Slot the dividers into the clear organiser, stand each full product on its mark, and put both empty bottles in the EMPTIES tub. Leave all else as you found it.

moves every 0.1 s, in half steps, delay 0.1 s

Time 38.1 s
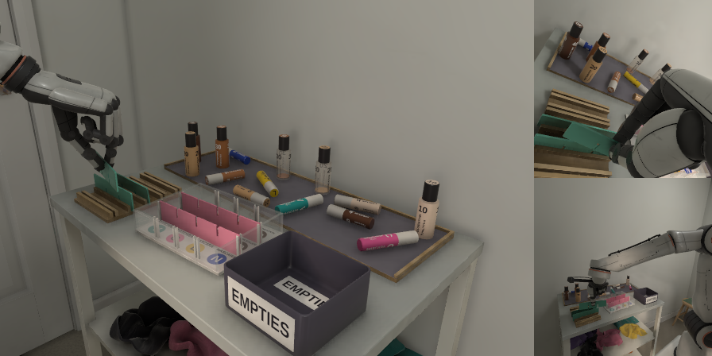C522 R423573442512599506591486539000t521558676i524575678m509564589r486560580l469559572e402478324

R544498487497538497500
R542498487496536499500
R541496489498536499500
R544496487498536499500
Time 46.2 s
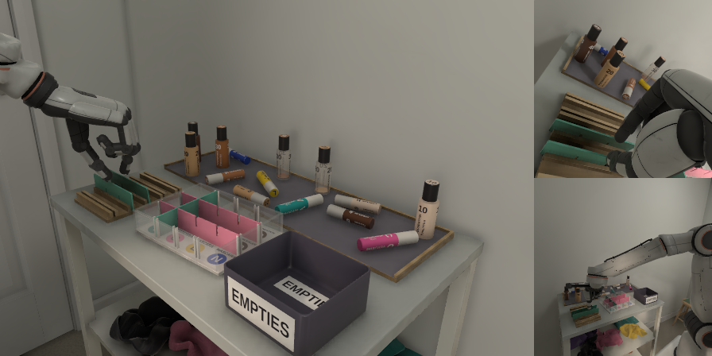C522 R422580451512599509581485557003t521549677i523584678m509562605r486558593l469555585e402479328

R487498506502484501500
R493498501502492501500
R498498499
hold
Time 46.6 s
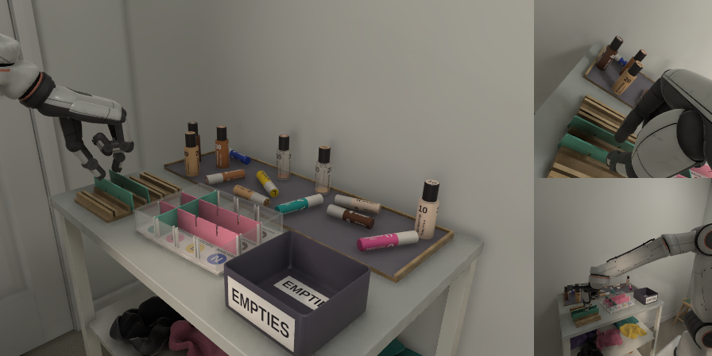C522 R419580453510599510575486565003t521549677i523584678m509562605r486558593l469555585e402478327

hold
hold
R503504499
R503510497
R503518497
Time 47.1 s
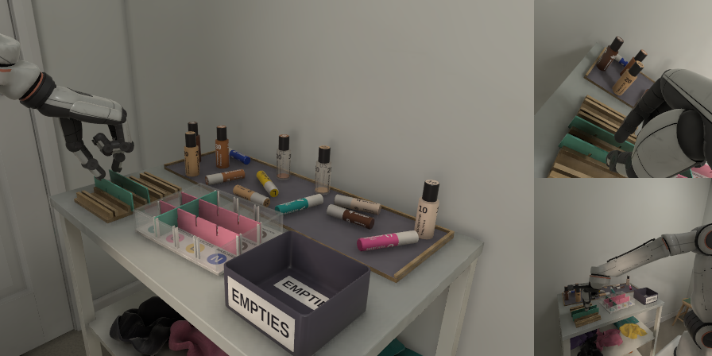C522 R419581453510599510575486565003t521549677i523584678m509562605r486558593l469555585e402479327

R505524498
R503528497
R501524496
R501516498
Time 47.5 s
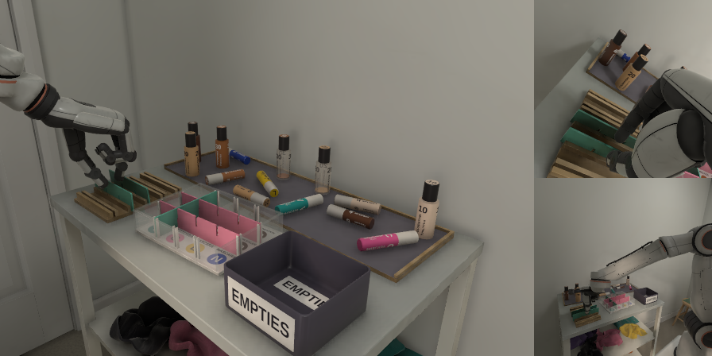C522 R420587453510599510575486565003t521549677i523584678m509562605r486558593l469555585e402479330

R501512498
hold
hold
hold
